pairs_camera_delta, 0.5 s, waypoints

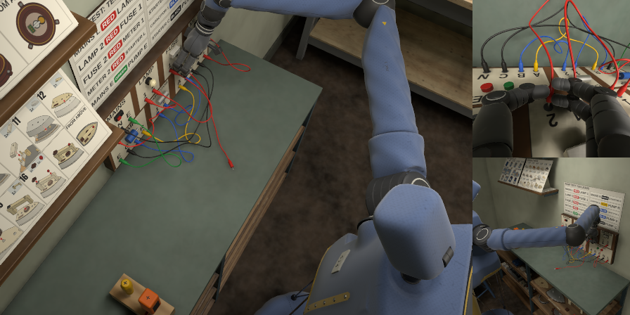R -180 -307 1579, -42 56 71, -38 60 -70, 2, tips 0 -14 159, 15 10 160, -15 11 160. Base. Camera 1489, 7 -48 -87

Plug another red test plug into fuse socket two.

position x=-1 y=-7 z=-6 rotation rx=+0.5 ry=-1.0 rz=+3.7 grip=-2 thumb thumb_x=+0 thumb_y=+7 thumb_z=-4 index index_x=+0 index_y=-6 index_z=-4 middle middle_x=+0 middle_y=-6 middle_z=-3 | base forward=+0 left=+0 turn_left=+0.0
